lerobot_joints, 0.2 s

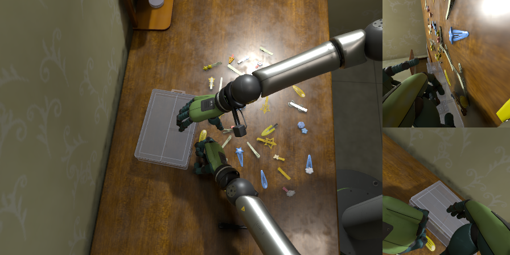R joints 62 -3 -72 42 43 -41 26, 705 103 842, 5 9 -99, 90 43 9, 96, tips 15 -12 123, 21 106 124, 4 106 126, -13 107 122, -29 105 102. L joints 50 36 -80 70 10 -8 -9, 693 176 782, 79 18 -59, -22 98 0, 23, tips 16 -20 106, 17 -73 107, 6 -44 75, -10 -40 66, -22 -39 60. Camera 515 411 1777, 22 -29 -93, -90 -43 -7
{"right_j1.pos": 62.4, "right_j2.pos": -3.5, "right_j3.pos": -72.5, "right_j4.pos": 42.1, "right_j5.pos": 43.5, "right_j6.pos": -41.4, "right_j7.pos": 26.2, "right_grip.pos": 100, "right_thumb_x.pos": 15.3, "right_thumb_y.pos": -12.3, "right_thumb_z.pos": 123.0, "right_index_x.pos": 20.8, "right_index_y.pos": 105.7, "right_index_z.pos": 123.9, "right_middle_x.pos": 4.1, "right_middle_y.pos": 105.7, "right_middle_z.pos": 125.6, "right_ring_x.pos": -12.7, "right_ring_y.pos": 107.0, "right_ring_z.pos": 121.9, "right_little_x.pos": -28.5, "right_little_y.pos": 104.5, "right_little_z.pos": 102.1, "left_j1.pos": 49.6, "left_j2.pos": 35.6, "left_j3.pos": -80.0, "left_j4.pos": 70.1, "left_j5.pos": 9.6, "left_j6.pos": -7.6, "left_j7.pos": -9.3, "left_grip.pos": 24, "left_thumb_x.pos": 16.3, "left_thumb_y.pos": -20.1, "left_thumb_z.pos": 106.1, "left_index_x.pos": 16.6, "left_index_y.pos": -73.5, "left_index_z.pos": 107.2, "left_middle_x.pos": 6.1, "left_middle_y.pos": -43.6, "left_middle_z.pos": 74.8, "left_ring_x.pos": -9.9, "left_ring_y.pos": -40.0, "left_ring_z.pos": 65.9, "left_little_x.pos": -21.6, "left_little_y.pos": -39.2, "left_little_z.pos": 60.1}

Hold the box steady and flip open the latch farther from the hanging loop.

{"right_j1.pos": 61.8, "right_j2.pos": -1.4, "right_j3.pos": -73.6, "right_j4.pos": 45.1, "right_j5.pos": 43.2, "right_j6.pos": -41.6, "right_j7.pos": 27.8, "right_grip.pos": 100, "right_thumb_x.pos": 15.6, "right_thumb_y.pos": -11.9, "right_thumb_z.pos": 122.6, "right_index_x.pos": 20.7, "right_index_y.pos": 105.8, "right_index_z.pos": 123.9, "right_middle_x.pos": 4.1, "right_middle_y.pos": 105.9, "right_middle_z.pos": 125.6, "right_ring_x.pos": -12.5, "right_ring_y.pos": 107.3, "right_ring_z.pos": 122.1, "right_little_x.pos": -28.6, "right_little_y.pos": 104.7, "right_little_z.pos": 102.3, "left_j1.pos": 49.6, "left_j2.pos": 34.6, "left_j3.pos": -79.7, "left_j4.pos": 69.4, "left_j5.pos": 9.3, "left_j6.pos": -7.9, "left_j7.pos": -9.4, "left_grip.pos": 25, "left_thumb_x.pos": 16.2, "left_thumb_y.pos": -20.0, "left_thumb_z.pos": 106.0, "left_index_x.pos": 16.6, "left_index_y.pos": -73.6, "left_index_z.pos": 107.2, "left_middle_x.pos": 6.2, "left_middle_y.pos": -43.6, "left_middle_z.pos": 74.9, "left_ring_x.pos": -9.9, "left_ring_y.pos": -40.0, "left_ring_z.pos": 65.7, "left_little_x.pos": -21.4, "left_little_y.pos": -39.2, "left_little_z.pos": 60.2}
